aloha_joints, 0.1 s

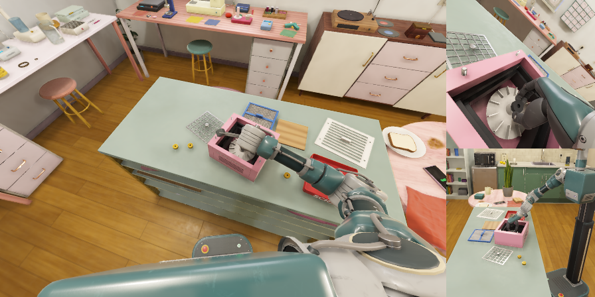R joints 30 40 -53 114 13 -86 73, 505 -134 68, 1 2 -100, 95 -32 0, 23, tips 15 27 124, 24 64 125, 6 64 125, -10 43 58, -21 41 52. Torso joints 759. Base. Head -5 58. Camera 121 -10 666, 53 -4 -85, -9 -100 0
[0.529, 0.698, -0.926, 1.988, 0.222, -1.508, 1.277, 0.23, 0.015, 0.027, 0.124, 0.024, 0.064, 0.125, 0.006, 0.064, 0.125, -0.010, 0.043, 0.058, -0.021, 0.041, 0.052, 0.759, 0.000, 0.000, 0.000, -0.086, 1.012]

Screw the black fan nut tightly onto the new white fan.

[0.535, 0.559, -0.905, 1.920, 0.107, -1.785, 1.529, 0.08, 0.016, 0.030, 0.124, 0.024, 0.062, 0.125, 0.006, 0.063, 0.124, -0.010, 0.042, 0.058, -0.021, 0.041, 0.053, 0.759, 0.000, 0.000, 0.000, -0.084, 1.009]
